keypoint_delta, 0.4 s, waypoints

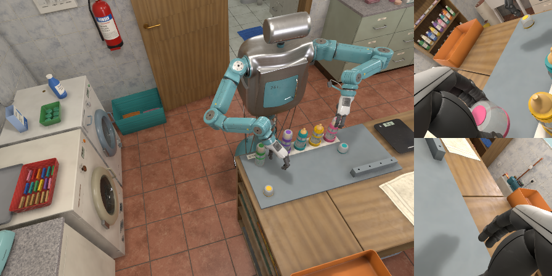R 244 1060 713, -1 100 1, 72 1 -69, 59, tips 15 10 124, 21 84 125, 4 84 125. L 564 1002 896, 0 100 0, 26 0 97, 40, tips 15 -19 124, 22 -74 125, 4 -74 125. Base. Camera 2063, -7 76 64, 100 9 0

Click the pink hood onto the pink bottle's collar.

R459553418513500517486500484i500500500m500500500 L519494540496500488504501516t504461486i499527492m501513496 B500500500
